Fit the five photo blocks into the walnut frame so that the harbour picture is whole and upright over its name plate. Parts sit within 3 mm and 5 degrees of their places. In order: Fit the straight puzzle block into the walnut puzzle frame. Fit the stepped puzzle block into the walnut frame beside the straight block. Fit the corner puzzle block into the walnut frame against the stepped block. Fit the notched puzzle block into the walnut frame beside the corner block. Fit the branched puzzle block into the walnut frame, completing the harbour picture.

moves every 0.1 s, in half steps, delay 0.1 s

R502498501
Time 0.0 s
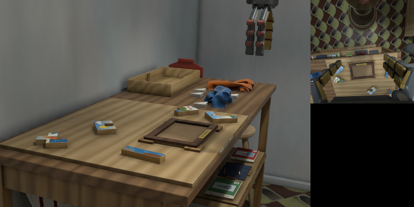C514 R573535529500600500454500411132e645401488

B502501500
B507505501
R502496501 B514509502
B522514503
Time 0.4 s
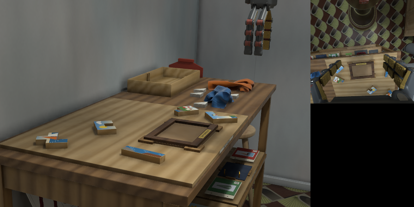C514 R571535529500600500454500411132e643401488

B528518504
B533522505
B537524506
B539526506
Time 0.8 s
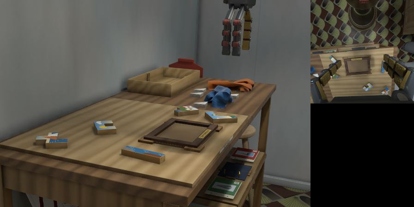C514 R555535526500600500455500411132e629402487

B540527506
B541527506
B539525506
B536523506
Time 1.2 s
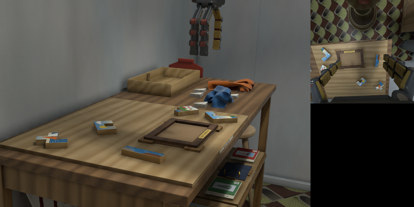C514 R531535521500600500457500410132e604401482

B532521505
B527517504
B520513503
B513508502
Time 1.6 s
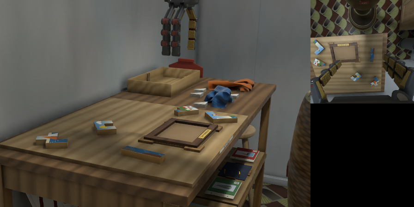C514 R516535517500600500458500409132e591401480

B506504501
hold
hold
hold
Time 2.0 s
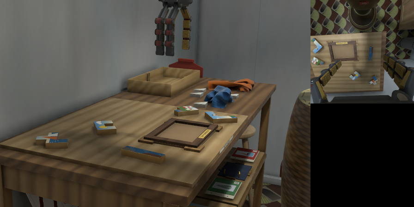C514 R515534517500600500458500409132e589401479

hold
R496508499500500500460
R493522496500502500460
R482554490500504500460
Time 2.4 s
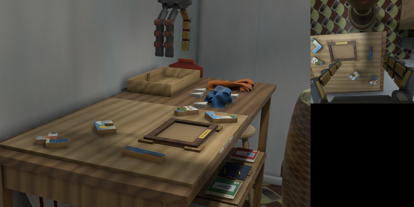C514 R514537517500600500457500410132e587402480

R469586484500504500500
R460610479499504502460
R457620478499506502460
R455624476501506503460
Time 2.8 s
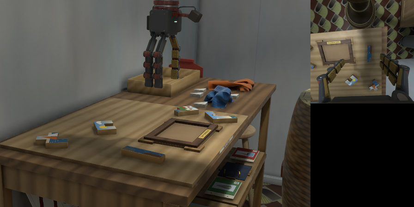C514 R507555513501600500454500411112e574409484

R457622476501506503460
R461614477499506504460
R466600481499504504460
R477568487501502503464
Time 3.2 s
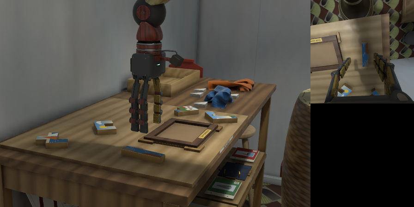C514 R497581509501600499450500413075e554424488

R490534493501502503500
R497510497
hold
hold
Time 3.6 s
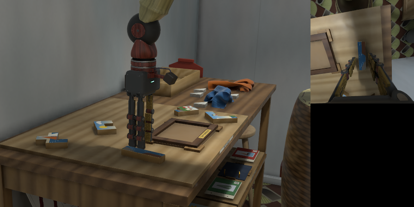C514 R495589507500600500449500414043e547431489

hold
hold
hold
R501494503
R503492503
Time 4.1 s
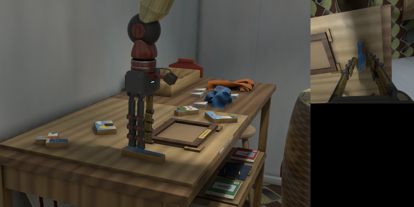C514 R494589507500600500449500414043e547431489

hold
hold
hold
R503502499
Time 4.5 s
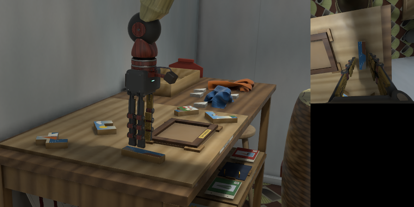C514 R494588507500600500449500414043e548431489

R504510499
R504522501
R504530501500500500493
R502526501
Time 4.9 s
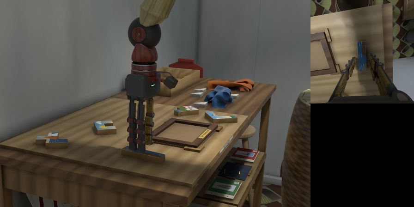C514 R495592507500600500449500414043e546433489

R502514501
R502502501
hold
hold
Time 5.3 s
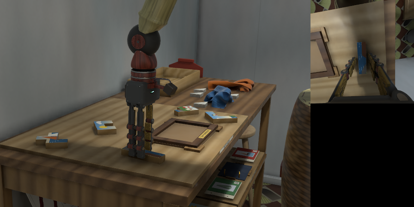C514 R495595507500600500449500414043e544436490

hold
R502498501500500500475
hold
hold
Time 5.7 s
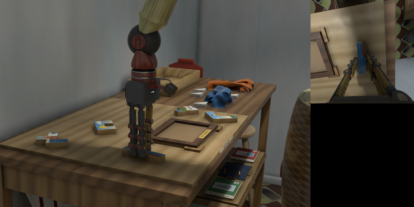C514 R495595507500600500449500414030e544436490

hold
hold
hold
hold
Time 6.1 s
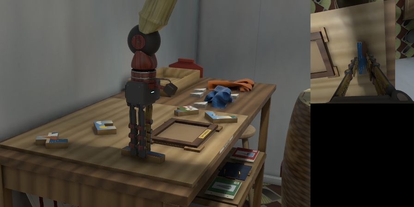C514 R495595507500600500449500414028e544436490

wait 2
R504490501
R503478503
R505460506499504502500
R513450512499512502500
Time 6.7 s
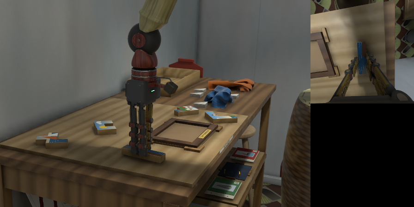C514 R495594507500600500449500414028e545434490

R532456533500530500500
R552472556499550497500
R567486575498568499500
R576494584500578500500
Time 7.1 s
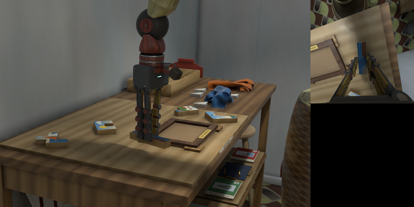C514 R501586514500600500432500426028e552428492

R580496587503580499500
R581500584501580498500
R578504585503580499500
R578508585503580499500
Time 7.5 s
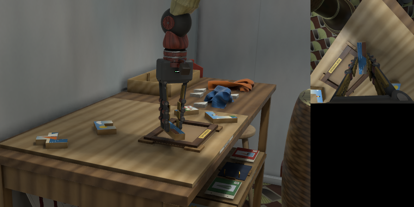C514 R517586532499600499403499476028e561426503

R574514579503576499500
R566518571501566498500
R546512548503546499500
R524506524503524499500
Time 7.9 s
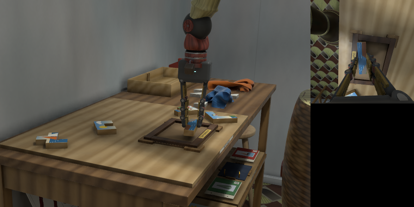C514 R532589549500600499405500530028e568428514

R508500507503510499500
hold
hold
hold
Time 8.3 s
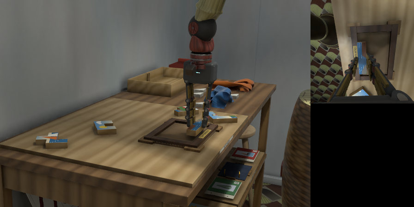C514 R535590553500600500409500541028e569429516

hold
hold
R501496496
hold
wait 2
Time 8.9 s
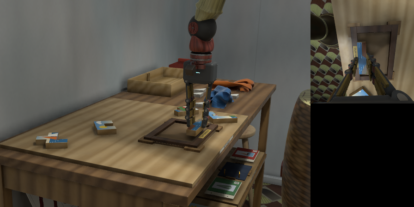C514 R535590552500600500409500541028e569429516

R500498500
R497502501
R497504501
R498506499
R501506498
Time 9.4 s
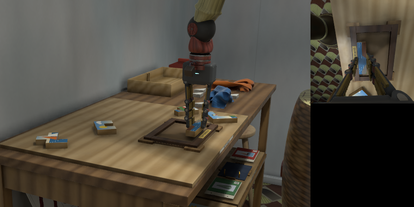C514 R535591553500600500409500541028e569430517

R503508497
R506508495
R506506495
R503504497
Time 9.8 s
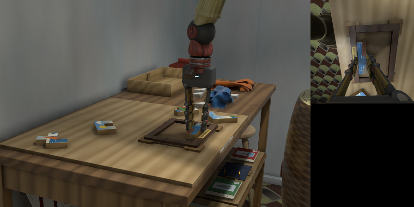C514 R535593553500600500409500541028e568432518

hold
hold
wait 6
R500496500500500500510
R500496500500500500509
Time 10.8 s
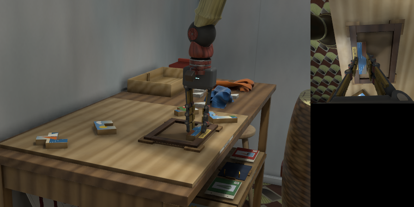C514 R535594552500600500409500541028e568432518

hold
hold
hold
hold
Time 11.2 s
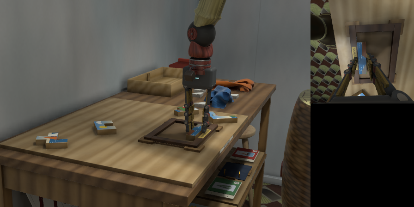C514 R535594553500600500409500541035e568432518

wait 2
R501494498
R501486498
R501472503500500500536
R502454515500504500500
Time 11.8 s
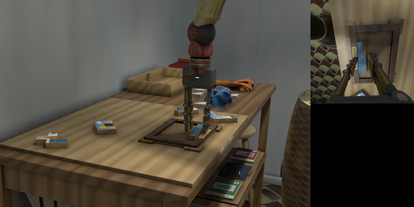C514 R535593553500600500409500541038e568431518

R502448540500512500500
R500460573500522500500
R500478601500528500500
R499492617500532500500
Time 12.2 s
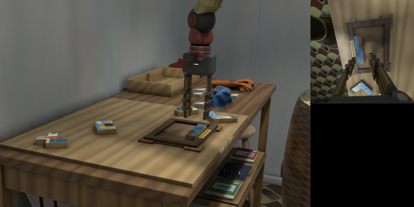C514 R535584561500600500413500549049e572428518

R500496623502536501500
R502498622502536501500
R502500622502536501500
R501508620503536499500
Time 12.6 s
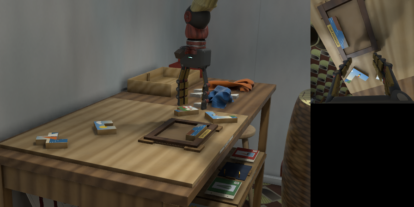C514 R534584587500600499428500569074e573435531

R500516615503534499500
R500520609502530501500
R501518586504524501500
R501512552504516501500
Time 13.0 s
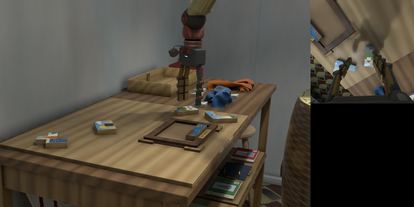C514 R534587613500600499447501585074e573449544

R500504521504508501500
hold
R501496498503500499500
R501496498
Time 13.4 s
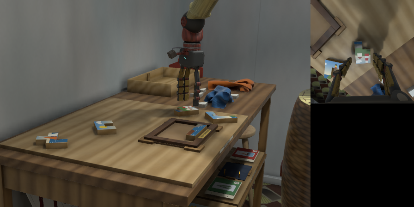C514 R534589620500600500454500589074e573454548

hold
R500498500
R498502499
R496510499
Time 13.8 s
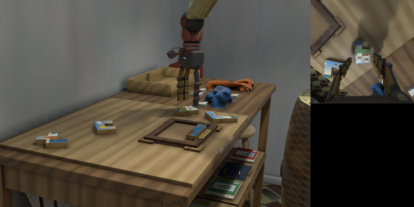C514 R534589621500600500454500589074e573454548

R499522497
R501526498500500500493
R501520498
R501506498
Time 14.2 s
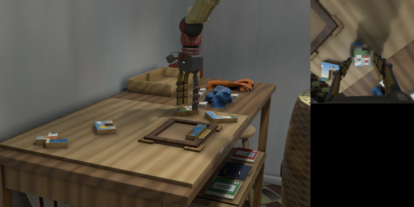C514 R534594621501600500454500589074e572458550

hold
R501496496
hold
R501496498500500500479
